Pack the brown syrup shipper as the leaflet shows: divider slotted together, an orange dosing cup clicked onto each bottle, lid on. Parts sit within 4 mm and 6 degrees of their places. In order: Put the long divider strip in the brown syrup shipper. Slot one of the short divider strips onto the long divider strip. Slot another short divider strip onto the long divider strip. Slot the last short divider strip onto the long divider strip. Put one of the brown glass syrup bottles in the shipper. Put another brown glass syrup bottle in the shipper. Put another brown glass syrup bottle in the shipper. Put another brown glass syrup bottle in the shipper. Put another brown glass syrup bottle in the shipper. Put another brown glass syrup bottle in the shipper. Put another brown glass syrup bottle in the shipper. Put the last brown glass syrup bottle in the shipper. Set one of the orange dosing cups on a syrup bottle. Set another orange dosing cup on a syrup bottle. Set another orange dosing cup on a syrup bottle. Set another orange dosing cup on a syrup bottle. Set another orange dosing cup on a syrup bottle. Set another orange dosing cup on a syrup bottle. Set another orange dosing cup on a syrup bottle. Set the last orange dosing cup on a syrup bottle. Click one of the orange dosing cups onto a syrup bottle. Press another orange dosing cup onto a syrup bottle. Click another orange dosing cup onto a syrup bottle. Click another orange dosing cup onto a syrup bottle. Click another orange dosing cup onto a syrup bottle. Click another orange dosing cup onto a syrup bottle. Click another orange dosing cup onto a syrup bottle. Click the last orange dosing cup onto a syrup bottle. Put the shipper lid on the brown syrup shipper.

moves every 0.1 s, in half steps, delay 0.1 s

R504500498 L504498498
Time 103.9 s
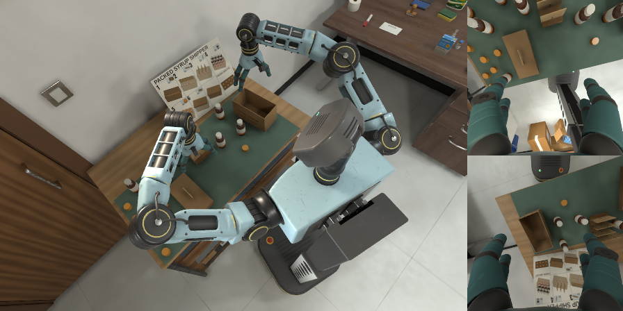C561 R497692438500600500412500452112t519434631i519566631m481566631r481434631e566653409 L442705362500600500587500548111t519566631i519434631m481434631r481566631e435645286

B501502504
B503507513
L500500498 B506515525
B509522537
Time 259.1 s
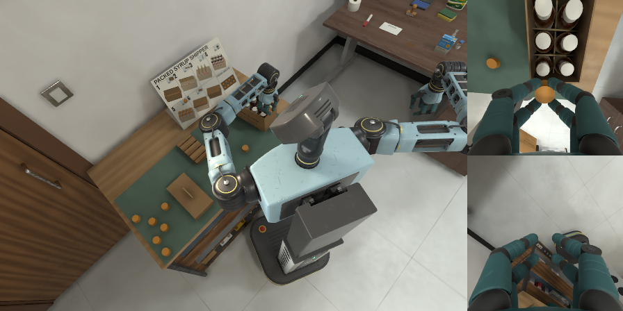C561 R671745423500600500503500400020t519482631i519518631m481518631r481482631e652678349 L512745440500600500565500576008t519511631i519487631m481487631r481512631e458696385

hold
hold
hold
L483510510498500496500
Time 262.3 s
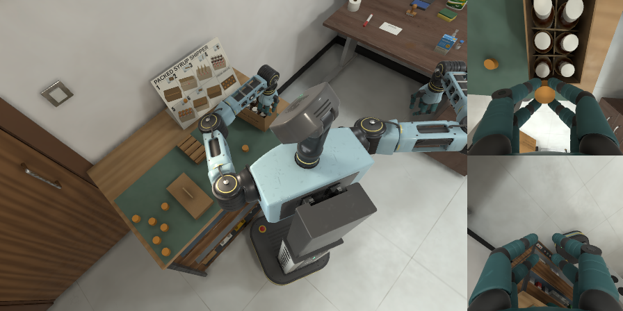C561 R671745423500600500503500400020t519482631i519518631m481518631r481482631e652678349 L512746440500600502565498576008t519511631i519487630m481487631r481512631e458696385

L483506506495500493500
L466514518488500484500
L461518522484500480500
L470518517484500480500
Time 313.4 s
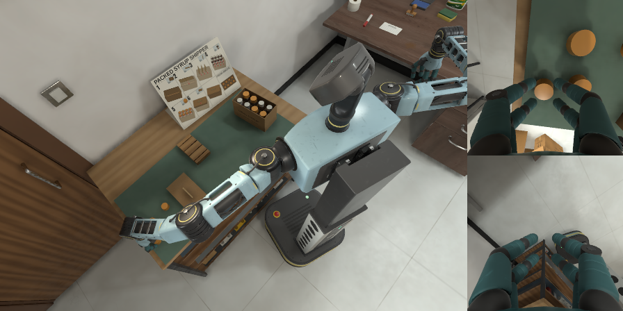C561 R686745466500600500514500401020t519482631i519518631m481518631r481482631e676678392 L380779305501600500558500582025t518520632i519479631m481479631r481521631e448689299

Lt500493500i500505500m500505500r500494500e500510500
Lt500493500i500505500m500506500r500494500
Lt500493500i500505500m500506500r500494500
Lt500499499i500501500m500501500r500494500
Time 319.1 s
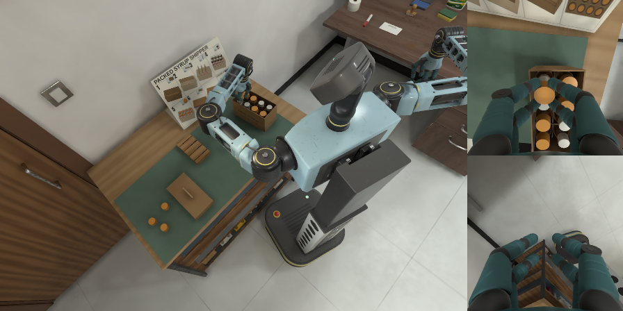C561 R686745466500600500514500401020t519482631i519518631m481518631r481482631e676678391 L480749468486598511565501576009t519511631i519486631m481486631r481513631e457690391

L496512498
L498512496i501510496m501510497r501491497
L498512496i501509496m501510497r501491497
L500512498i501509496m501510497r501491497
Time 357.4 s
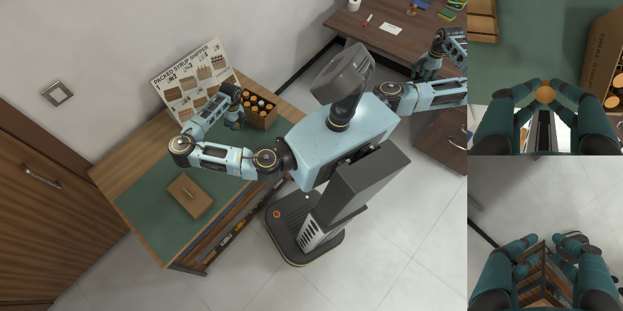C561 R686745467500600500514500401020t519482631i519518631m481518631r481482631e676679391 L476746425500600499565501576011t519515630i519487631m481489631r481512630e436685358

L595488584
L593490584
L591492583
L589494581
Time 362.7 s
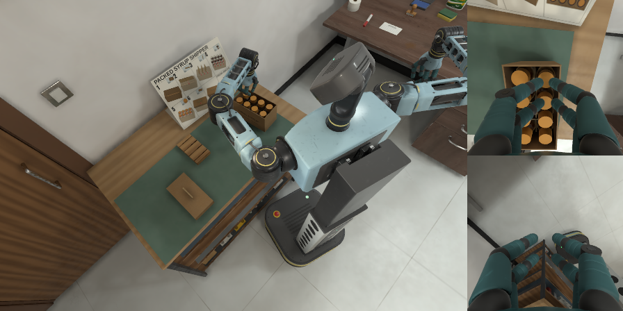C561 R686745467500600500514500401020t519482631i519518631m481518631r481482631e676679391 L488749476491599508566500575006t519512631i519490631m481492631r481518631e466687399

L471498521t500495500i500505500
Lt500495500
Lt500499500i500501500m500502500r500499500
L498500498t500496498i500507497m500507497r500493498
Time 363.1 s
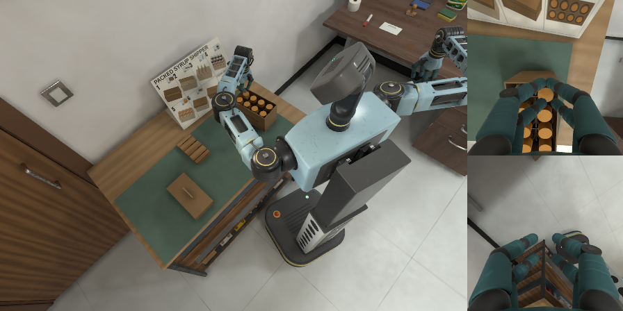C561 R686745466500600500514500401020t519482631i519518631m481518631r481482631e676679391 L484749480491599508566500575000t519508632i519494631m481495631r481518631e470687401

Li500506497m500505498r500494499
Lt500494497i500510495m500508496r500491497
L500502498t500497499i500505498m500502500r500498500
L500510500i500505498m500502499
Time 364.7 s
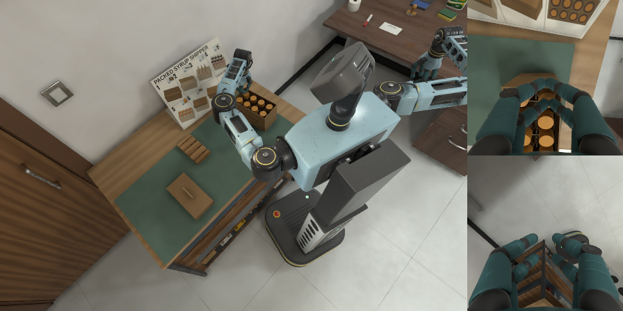C561 R686746467500600499514499401020t519482631i519518631m481518631r481482631e676679391 L480751478491599509566500575000t519508631i519495631m481499630r481513630e466688399

L460498449500498500500
L476512469
L490522487
L498528496
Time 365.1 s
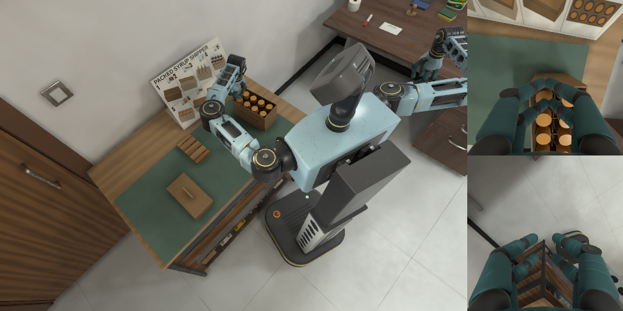C561 R686745466500600500514500401020t519482631i519518631m481518631r481482631e676679391 L475752471491599509565499576000t519508631i519495631m481499630r481513630e459688394

L498530498
L498526496
L496522498
L496504500
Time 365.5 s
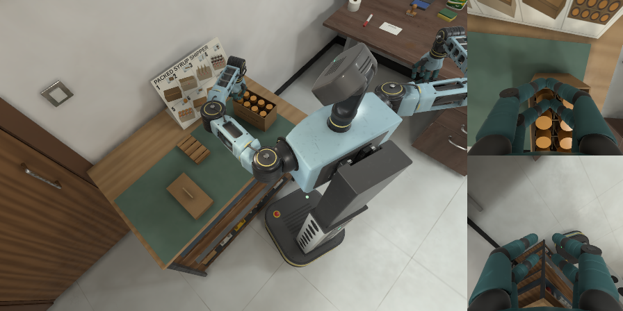C561 R687745466500600500514500401020t519482631i519518631m481518631r481482631e676678391 L475754471491599509565499576000t519508631i519495631m481501628r481514629e459689394

L500486496
L521480480t500498499i500503498e489478493
L541478461
L548486451
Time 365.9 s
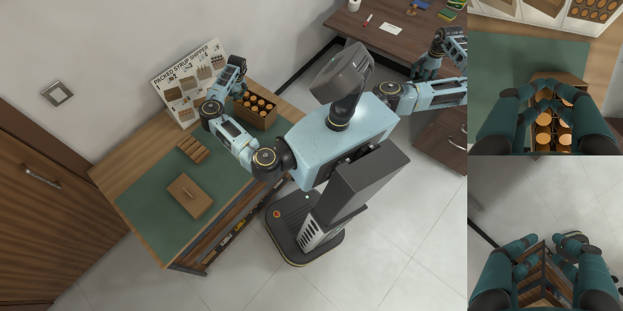C561 R686745467500600499515499401020t519482631i519518631m481518631r481482631e676679391 L477752470491599508565500576000t519508631i519494631m481500630r481514630e458688393

L543498457
L525512473
L511522489
L500528496
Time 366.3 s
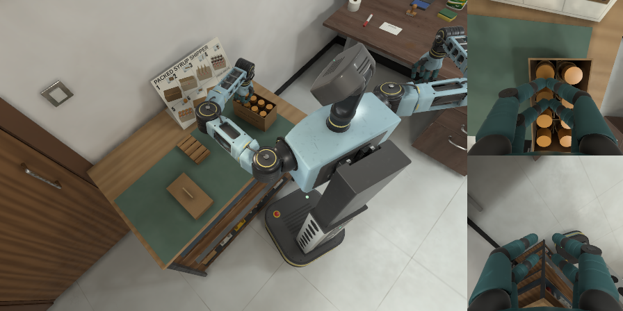C561 R686745466500600500514500401020t519482631i519518631m481518631r481482631e676679391 L484752463490599509565500576000t519507631i519494630m481499630r481513630e456686391

L500530498
L498526496
L498522496
L496504498
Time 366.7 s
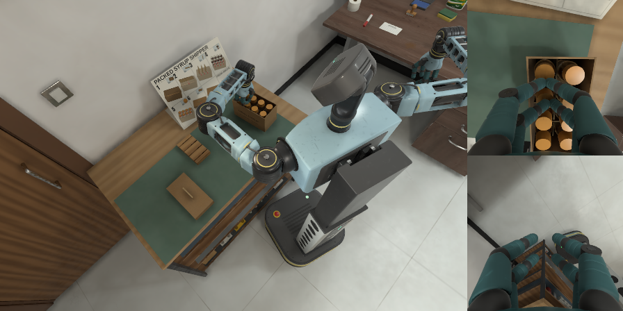C561 R687745466500600500514500401020t519482631i519518631m481518631r481482631e676679391 L484754463491599509565499576000t519507631i519494630m481501628r481514630e456687391

L500486502
L518478518
L538476535
L548486540
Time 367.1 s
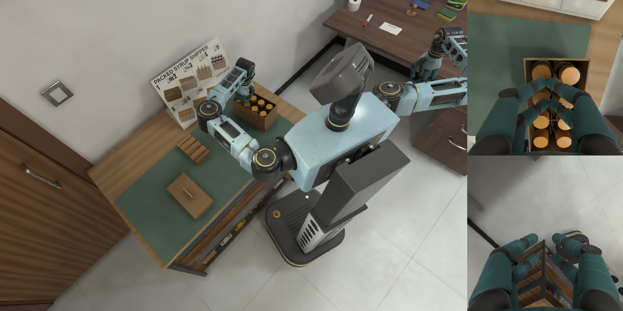C561 R686745467500600500514499401020t519482631i519518631m481518631r481482631e676679391 L486752466491599508565500576000t519507631i519494630m481499630r481513630e457687392

L542498535
L525512523
L509522509
L500528500
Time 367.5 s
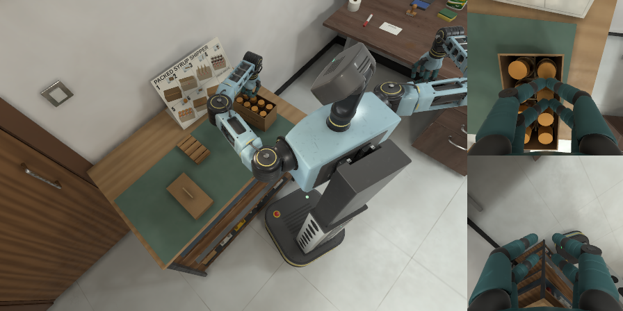C561 R687745467500600500514500401020t519482631i519518631m481518631r481482631e676679391 L493752472491599508565500576000t519507631i519494630m481499630r481513630e465687398

L497528496
L498526498m500501500
L498522504
L497522508
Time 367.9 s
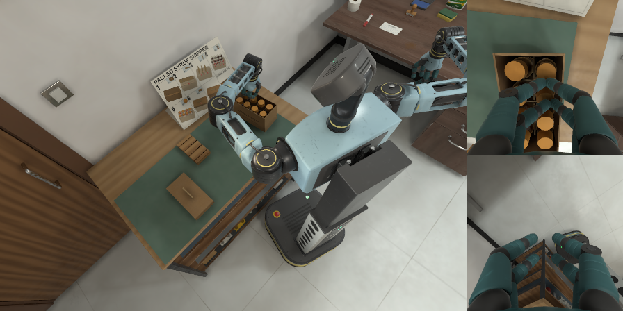C561 R687745466500600500515500401020t519482631i519518631m481518631r481482631e676679391 L493754472491599508565499576000t519507631i519494630m481502627r481515630e466689399

L495520509
hold
L495520505
Lt500499499
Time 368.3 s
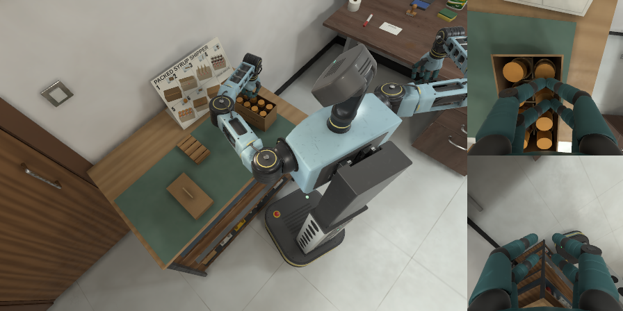C561 R687745466500600500515500401020t519482631i519518631m481518631r481482631e676679391 L493754472492599508565499576000t519508631i519494630m481502627r481515630e467689399

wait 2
L496500503
L490484503
L454476498t500498499
L419476490
L405486483
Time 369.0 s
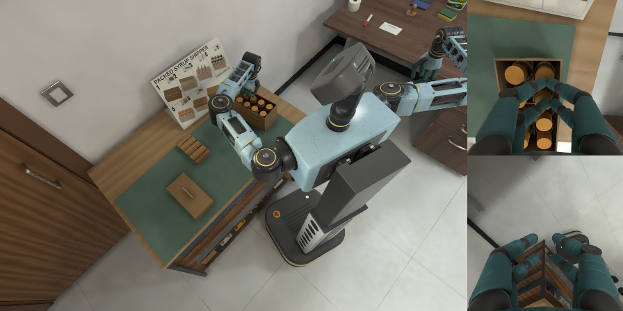C561 R686746467500600499514499401020t519482631i519518631m481518631r481482631e676679391 L490752474491599508565500576000t519508630i519495630m481500629r481514630e465688398

L418498482t500499501i500499501m500496502r500497501
L449512490
L476522497i500500501r500497501
L494530499t500498500i500501500r500495500
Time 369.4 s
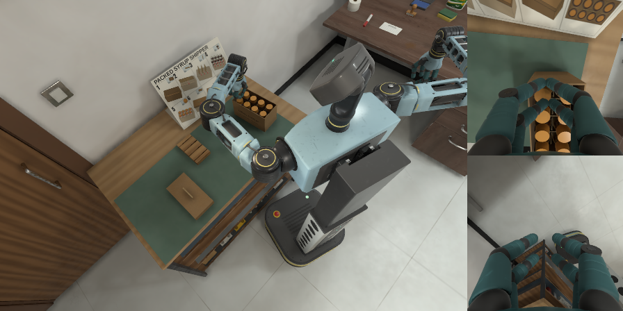C561 R686745466500600500514500401020t519482631i519518631m481518631r481482631e676679391 L476751471491599508565499576000t519508631i519493631m481497631r481513631e459687394

L500530498r500495500
L498532496r500494500
Lt500498500
Li500502500r500494500
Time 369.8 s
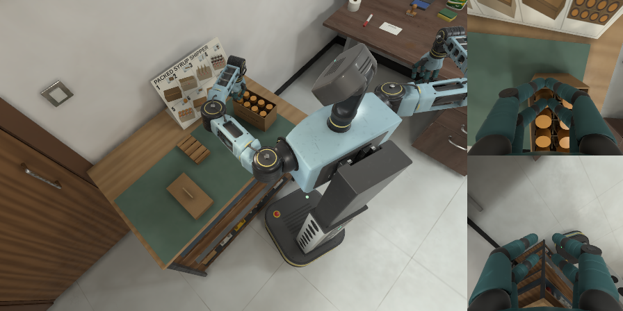C561 R687745466500600500514500401020t519482631i519518631m481518631r481482631e676679391 L476753471491599509565499576000t519507632i519493632m481496630r481511631e459689394

hold
Lt500498499i500503499
L496526498t500495498i500506497m500503499r500495498
L496510498i500507496m500505498r500494497
L499490494t500495498i500507497
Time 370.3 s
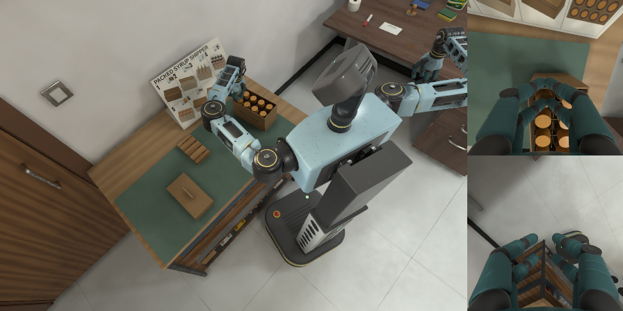C561 R687745466500600500514500401020t519482631i519518631m481518631r481482631e676679391 L476753472492599509565498576000t519506632i519493632m481496631r481510632e459689394

L514482482m500504499
L534478466t500496498i500506497
L561484443
L579492429
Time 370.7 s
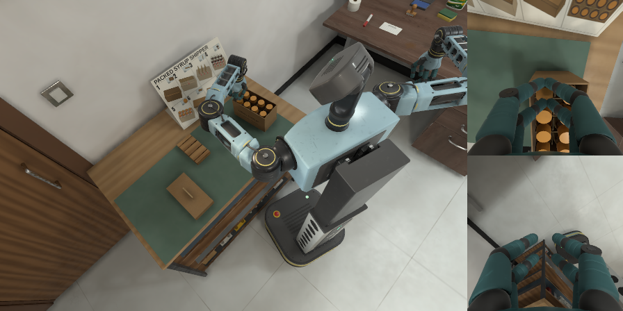C561 R686745467500600499515499401020t519482631i519518631m481518631r481482631e676679391 L477751469491599508565500576000t519505631i519493632m481496630r481509631e457687392

L577500429t500497498
L564504441i500505497
L541516463
L521526480i500505498
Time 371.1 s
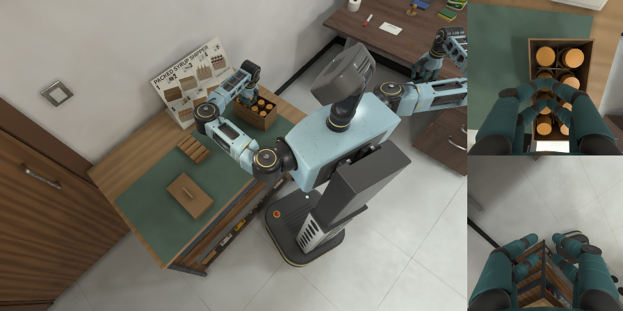C561 R686745466500600500514500401020t519482631i519518631m481518631r481482631e676679391 L492751457490599509565500576000t519506631i519493631m481496631r481509631e454686389

L507532491t500497499m500503498
L501530494i500505498
L501528494t500498499
L501528494r500495499
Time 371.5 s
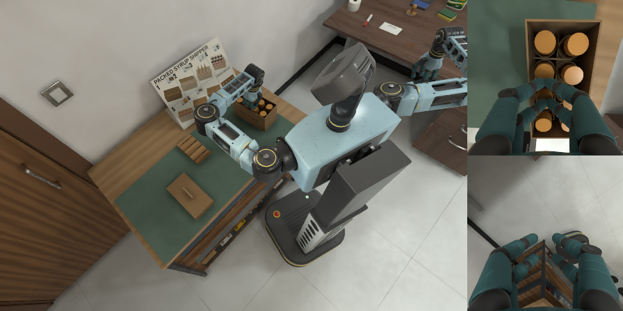C561 R687745466500600500514500401020t519482631i519518631m481518631r481482631e676679391 L493753456491599509565499576000t519506631i519493631m481497629r481509630e454687389

L503526494
L503526492
Li500504498
L499524494
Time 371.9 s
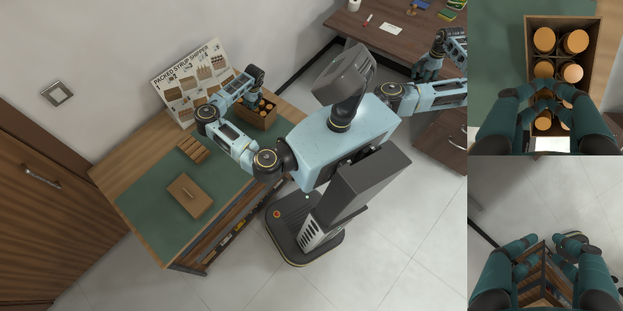C561 R687745466500600500515500401020t519482631i519518631m481518631r481482631e676679391 L495753455492599509565499576000t519506631i519493631m481497629r481509630e454687389

L498506496
L500490500
L513482522
L531480542t500498499m500503499r500496499
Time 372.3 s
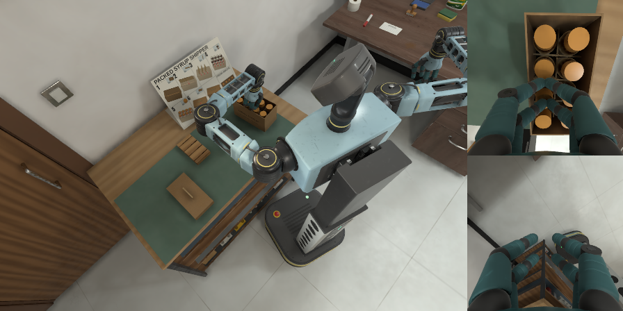C561 R686745466500600500514500401020t519482631i519518631m481518631r481482631e676679391 L495753455492599508565499576000t519506631i519493631m481496630r481509630e454687389

L541486547
L537498541
L521512525
L509522511
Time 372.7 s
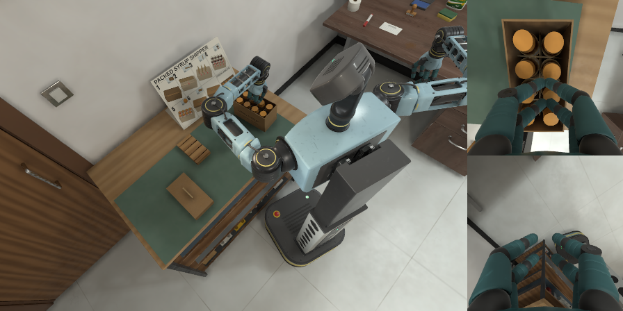C561 R687745467500600500514500401020t519482631i519518631m481518631r481482631e676679391 L501751463491599508565500576000t519506631i519493631m481496630r481509631e463687397

L500528500
L498528498
L496528498
L496522500t500498499
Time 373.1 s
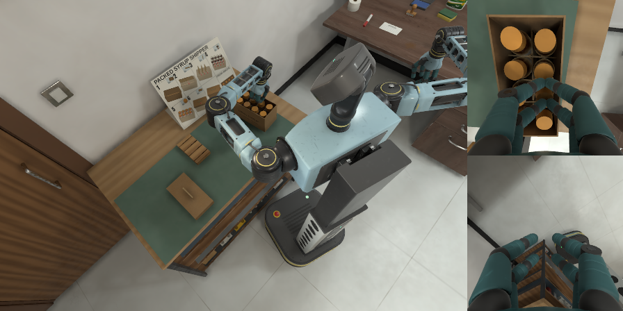C561 R687745466500600500514500401020t519482631i519518631m481518631r481482631e676679391 L502753464491599508565499576000t519506631i519493631m481496629r481509630e464688397

L496506500
L500488496m500502500
L519480480e496480500
L541478461i500503498r500497499
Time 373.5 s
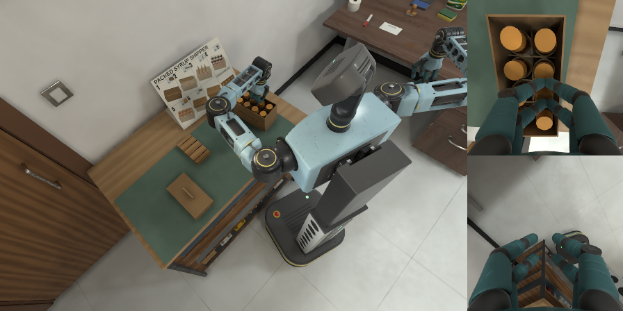C561 R686745467500600500514500401020t519482631i519518631m481518631r481482631e676679391 L502753464491599508565500576000t519506631i519493631m481495630r481509630e463687397

L550486452m500503499
L546498455
L527512473
L512522487
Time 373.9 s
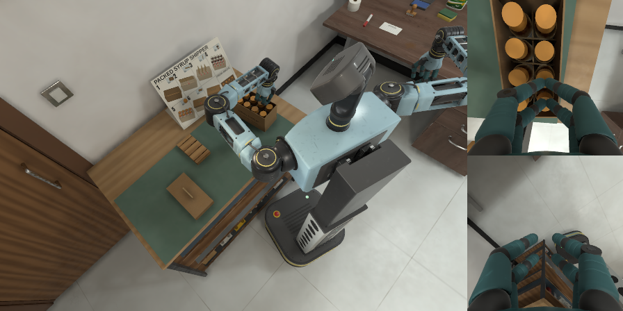C561 R687745466500600500514500401020t519482631i519518631m481518631r481482631e676679391 L510751458490599509565500576000t519506630i519493630m481495630r481509630e463685397

L500530496
L498530498
L498528496
L498522498
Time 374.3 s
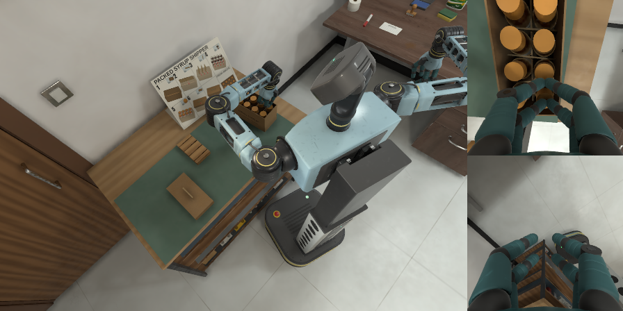C561 R686745466500600500515500401020t519482631i519518631m481518631r481482631e676678391 L511753456491599509565499576000t519506630i519493630m481496629r481509630e464687397

L498506498
L495488495
L477480475
L461478453r500496499
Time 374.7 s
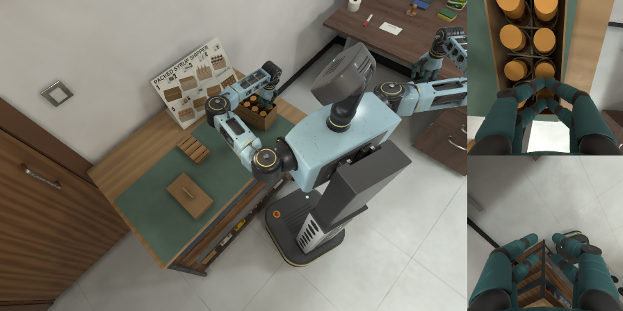C561 R686745467500600500515500401020t519482631i519518631m481518631r481482631e676679391 L511753456491599508565500576000t519506630i519493630m481496630r481509630e463687397

L455488442m500503499
L460500449
L476512469
L488522486
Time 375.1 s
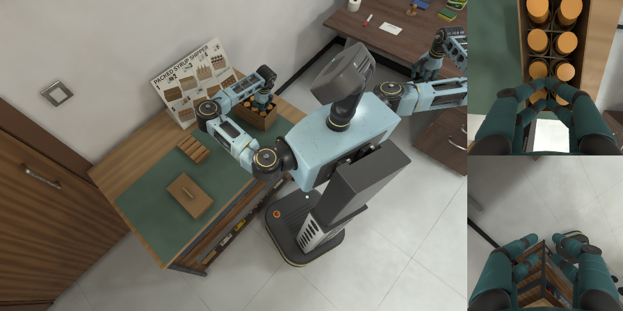C561 R686745466500600500514500401020t519482631i519518631m481518631r481482631e676679391 L504751448491599509565499576000t519506630i519493630m481496630r481509630e455685390

L497528496
L498530498
L498528496i500504499
L496522498
